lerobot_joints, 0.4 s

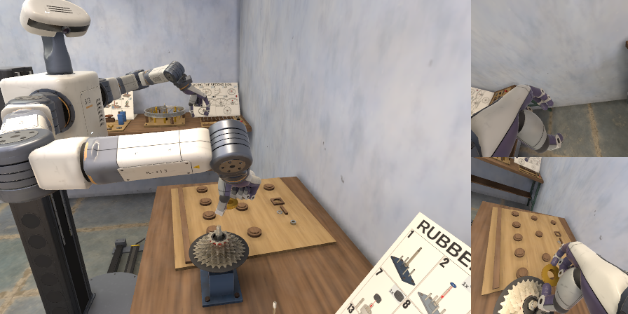R joints 88 67 -84 70 126 -81 -56, 548 -409 189, -17 12 -98, 49 87 2, 21, tips 16 21 107, 17 71 107, 6 45 63, -10 43 56, -22 41 51. L joints 97 79 -83 129 63 -92 77, 467 361 237, 1 -1 -100, -86 -50 -1, 55, tips 15 -12 124, 24 -82 125, 7 -82 125, -10 -40 66, -21 -39 59. Torso joints 681. Base. Camera 513 -963 526, 9 93 -36, 100 -9 0
{"right_j1.pos": 87.8, "right_j2.pos": 66.6, "right_j3.pos": -84.2, "right_j4.pos": 70.0, "right_j5.pos": 126.0, "right_j6.pos": -81.5, "right_j7.pos": -55.5, "right_grip.pos": 22, "right_thumb_x.pos": 16.3, "right_thumb_y.pos": 21.5, "right_thumb_z.pos": 106.6, "right_index_x.pos": 17.1, "right_index_y.pos": 71.3, "right_index_z.pos": 107.3, "right_middle_x.pos": 6.0, "right_middle_y.pos": 44.5, "right_middle_z.pos": 63.3, "right_ring_x.pos": -10.2, "right_ring_y.pos": 42.7, "right_ring_z.pos": 56.4, "right_little_x.pos": -22.3, "right_little_y.pos": 41.4, "right_little_z.pos": 51.1, "left_j1.pos": 97.2, "left_j2.pos": 79.2, "left_j3.pos": -83.4, "left_j4.pos": 129.1, "left_j5.pos": 63.1, "left_j6.pos": -91.7, "left_j7.pos": 77.4, "left_grip.pos": 57, "left_thumb_x.pos": 15.0, "left_thumb_y.pos": -11.8, "left_thumb_z.pos": 124.2, "left_index_x.pos": 23.8, "left_index_y.pos": -81.9, "left_index_z.pos": 125.4, "left_middle_x.pos": 6.6, "left_middle_y.pos": -81.7, "left_middle_z.pos": 125.5, "left_ring_x.pos": -9.8, "left_ring_y.pos": -40.0, "left_ring_z.pos": 66.0, "left_little_x.pos": -21.2, "left_little_y.pos": -39.3, "left_little_z.pos": 59.2, "t1.pos": 680.5, "forward.pos": 0.0, "left.pos": 0.0, "turn_left.pos": 0.0}

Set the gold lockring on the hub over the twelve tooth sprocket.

{"right_j1.pos": 86.9, "right_j2.pos": 66.0, "right_j3.pos": -87.2, "right_j4.pos": 62.2, "right_j5.pos": 129.0, "right_j6.pos": -90.8, "right_j7.pos": -72.3, "right_grip.pos": 7, "right_thumb_x.pos": 16.5, "right_thumb_y.pos": 26.6, "right_thumb_z.pos": 104.9, "right_index_x.pos": 17.9, "right_index_y.pos": 66.1, "right_index_z.pos": 105.6, "right_middle_x.pos": 6.0, "right_middle_y.pos": 44.7, "right_middle_z.pos": 64.1, "right_ring_x.pos": -10.3, "right_ring_y.pos": 42.8, "right_ring_z.pos": 56.2, "right_little_x.pos": -22.0, "right_little_y.pos": 41.5, "right_little_z.pos": 51.1, "left_j1.pos": 97.2, "left_j2.pos": 79.2, "left_j3.pos": -83.3, "left_j4.pos": 129.1, "left_j5.pos": 63.2, "left_j6.pos": -91.8, "left_j7.pos": 77.4, "left_grip.pos": 58, "left_thumb_x.pos": 15.1, "left_thumb_y.pos": -11.8, "left_thumb_z.pos": 124.2, "left_index_x.pos": 23.7, "left_index_y.pos": -82.1, "left_index_z.pos": 125.4, "left_middle_x.pos": 6.6, "left_middle_y.pos": -81.9, "left_middle_z.pos": 125.5, "left_ring_x.pos": -9.9, "left_ring_y.pos": -40.2, "left_ring_z.pos": 65.6, "left_little_x.pos": -21.3, "left_little_y.pos": -39.8, "left_little_z.pos": 58.8, "t1.pos": 679.9, "forward.pos": 0.0, "left.pos": 0.2, "turn_left.pos": 0.0}
